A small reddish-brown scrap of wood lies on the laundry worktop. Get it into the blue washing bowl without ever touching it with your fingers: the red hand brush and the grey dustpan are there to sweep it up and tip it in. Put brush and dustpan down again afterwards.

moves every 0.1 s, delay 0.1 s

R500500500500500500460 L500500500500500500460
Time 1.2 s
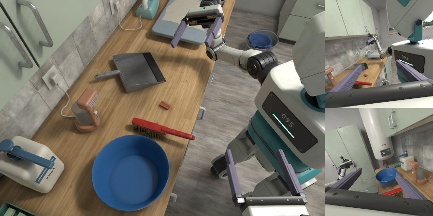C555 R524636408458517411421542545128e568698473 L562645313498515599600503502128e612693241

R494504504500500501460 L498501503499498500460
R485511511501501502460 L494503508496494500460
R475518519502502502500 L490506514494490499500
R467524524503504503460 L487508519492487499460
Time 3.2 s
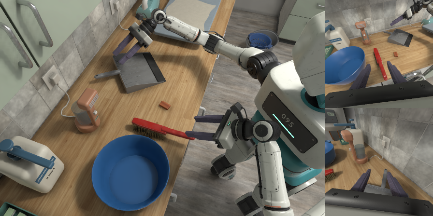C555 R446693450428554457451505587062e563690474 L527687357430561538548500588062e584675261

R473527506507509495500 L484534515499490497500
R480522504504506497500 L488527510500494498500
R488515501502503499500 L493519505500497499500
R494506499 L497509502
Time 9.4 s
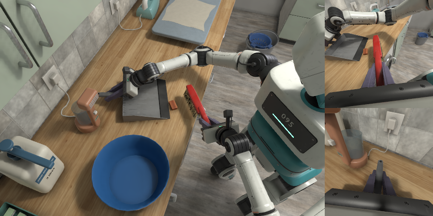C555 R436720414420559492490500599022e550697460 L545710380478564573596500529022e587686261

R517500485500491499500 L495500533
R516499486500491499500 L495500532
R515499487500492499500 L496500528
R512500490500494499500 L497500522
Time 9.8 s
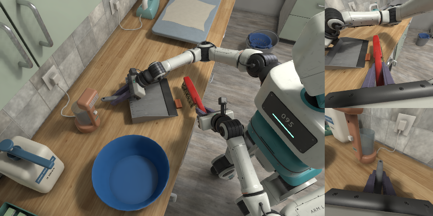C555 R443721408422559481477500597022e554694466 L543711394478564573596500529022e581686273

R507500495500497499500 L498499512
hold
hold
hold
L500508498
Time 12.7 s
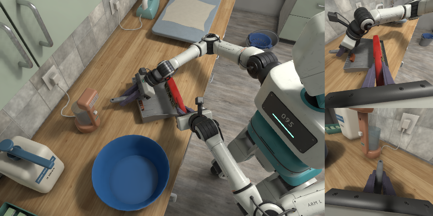C555 R452721408423559477472500596022e560689473 L523709390477564573596500529022e577682279

R500491497501494498500 L520486473501492500500
R499492496502491497500 L524483465501489500500
R498493495502489496500 L523481460501487500500
R499495495501488496500 L520482458501485500500
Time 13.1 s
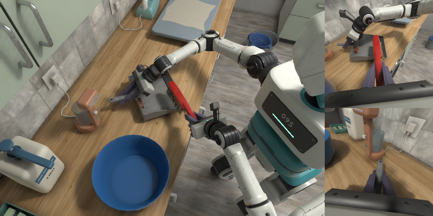C555 R451718406427562470461500592022e559684474 L531703378466564569590500544022e582680266

R499496495501488496500 L512485459501483500500
R499498495502489496500 L503489462501482500500
R499500496502490497500 L492496468500482499500
R499501496502490497500 L483505473500482500500e505498494
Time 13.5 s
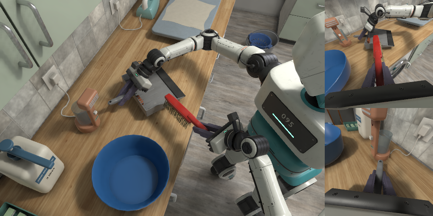C555 R450716404436565459446500584022e556682473 L535697360449563558575500566022e590678253

R499502497502491497500 L476517481500484500500
R499501497502492498500 L474526486501487500500
R500501498502494498500 L479531492501491501500
R500500498502496498500 L486530497500495501500
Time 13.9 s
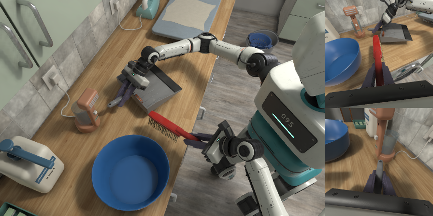C555 R450717403444568452435500576022e553685470 L525706352438564545558499581022e591680253

R500500499501498499500 L492526499500497501500
R500500500501499499500 L496521500
R501500500501499499500 L498515500
L499509499
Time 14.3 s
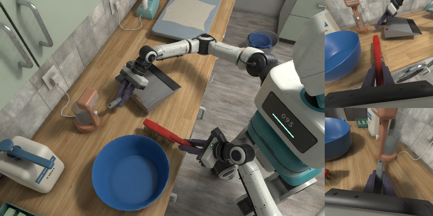C555 R449717402446568451432500574022e552686468 L521717352436564543555500583022e592688255

L500506500
R501499501501499499500 L501504500
hold
L500500500
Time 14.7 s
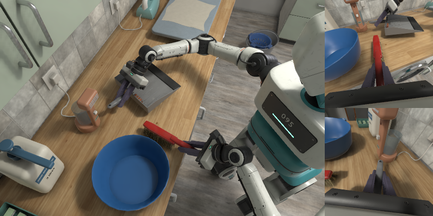C555 R450717402447569450431500573022e552686468 L521720352436564543555500583022e593690255

hold
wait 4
R502500500
hold
R501499501
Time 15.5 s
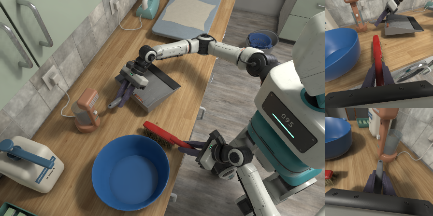C555 R450718402447569450431500573022e552686468 L521720352436564543555500583022e593690255

hold
hold
R509490492500499500500 L500499500500499500540
R518480482500497500500
R524473473500496500500
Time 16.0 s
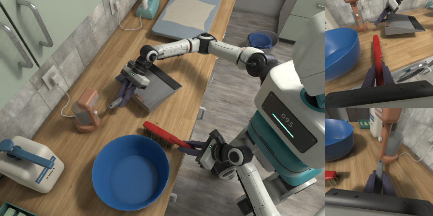C555 R452715400447568449431500572022e552685469 L521720352436564542555500584022e593690255

R526469466499495501500
R525469462499494501500
R522470459498493501500 L502498499
R518472456498493501500 L505490497
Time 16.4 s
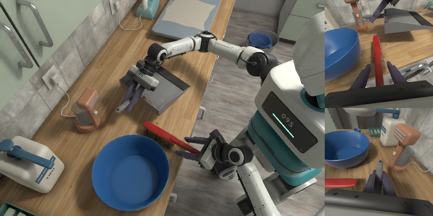C555 R463702385450566444426500567022e551682469 L521720352436564542555500584062e593690255

R516474453499494501500 L507482495e499487494
R512475451499494501500 L508479493
R508478450498494501500 L508479493
R505480449498494501500 L508481494
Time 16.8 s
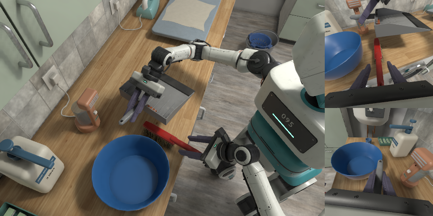C555 R469690364454563438420500560022e541686458 L524712350436564542554500584062e593686253

R503482448498494501500 L508482494
R500483448499495501500 L507484494499500499500
R497485448499495501500 L506485493
R494486447498495501500 L506487493
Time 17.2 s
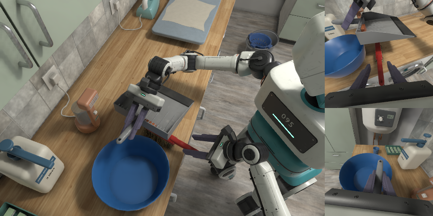C555 R469683341458560432415500553022e531687440 L528704347436565542554500584062e594681250

R492488447498496501500 L505489494
R490489448498496501500 L504491494499500499500
R488489449498496501500 L504492493
R486490449497496501500 L504494493499500499500
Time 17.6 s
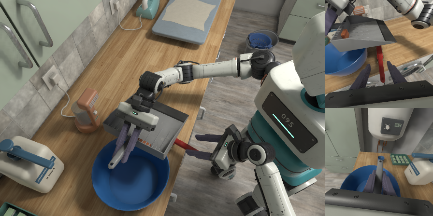C555 R466678317462557427411500546022e524684421 L530700344437566541554500584062e595678248

R485489449496496502500 L503497493499500498500
R483485450493497503500 L502499494
R482479452491497504500 L501501494500499499500
R483472456488497506500
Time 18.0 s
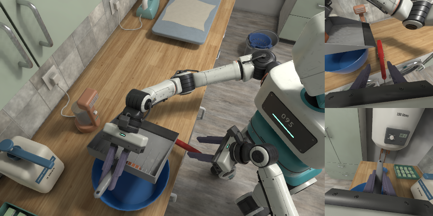C555 R459672294466549420408501540022e522678401 L531699341438567540554500584062e596676246

R485467461485497507500
R488465469483497506500
R490465476482497506500
R493465484483497506500
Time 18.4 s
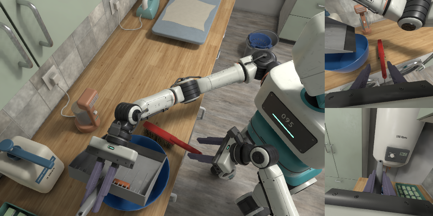C555 R454658278467526409406500534022e524673387 L531699340438567540554500584062e596676246

R496466491483497505500
R499468499483497505500
R502471506483496505500
R505472514482496505500
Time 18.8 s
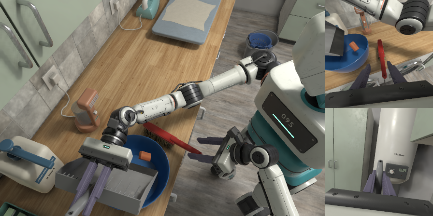C555 R453644274471498404404500529022e526674382 L531699341438567540554500584062e596676246

R507473520482496505500
R509477525484497504500
R509481526487497503500
R505489517492498502500
